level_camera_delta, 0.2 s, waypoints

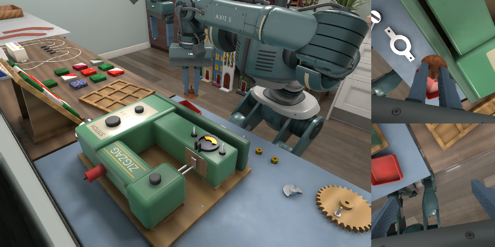R -87 235 855, 0 100 0, -53 0 85, 110. L 12 301 590, 0 100 0, -100 0 5, 16. Base. Camera 471, -1 58 81, 100 1 0

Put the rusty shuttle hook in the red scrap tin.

R500500500 L489504555500501500484 B500500500
